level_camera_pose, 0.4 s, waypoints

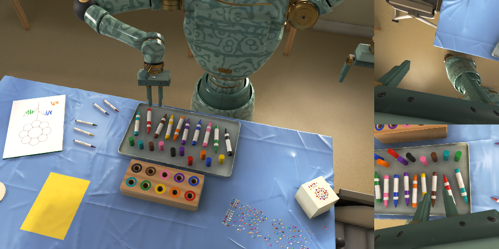R -111 928 791, 0 89 -45, -100 2 5, 26. L 548 742 726, 0 100 0, -97 0 23, 110. Base. Camera 1046, 0 80 60, 100 -1 0
R472732448500589455400502505026 L637686432500600500403500523110 B500500500

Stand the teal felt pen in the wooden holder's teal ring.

R454752444500580439400500499026
